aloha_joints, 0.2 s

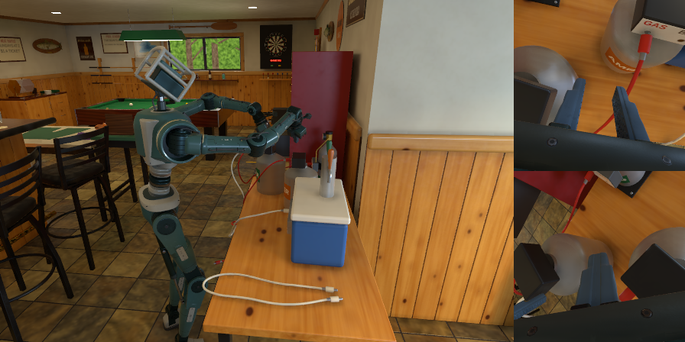R joints 83 19 -57 53 78 -75 13, 688 -102 1159, 39 46 -80, 33 -88 -34, 0. L joints 106 16 -103 77 94 -60 28, 596 -8 1134, 39 -27 -88, -57 -82 0, 33. Torso joints 486. Base. Camera -208 -1473 1605, 41 84 -36, 90 -44 -1
[1.842, 0.274, -1.802, 1.342, 1.639, -1.039, 0.487, 0.30, 1.440, 0.335, -0.991, 0.933, 1.368, -1.313, 0.230, 0.00, 0.486, 0.000, 0.000, 0.000]

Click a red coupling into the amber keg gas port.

[1.800, 0.085, -1.813, 1.166, 1.612, -1.006, 0.534, 0.30, 1.443, 0.388, -0.994, 0.851, 1.374, -1.293, -0.036, 0.00, 0.486, 0.000, 0.000, 0.000]
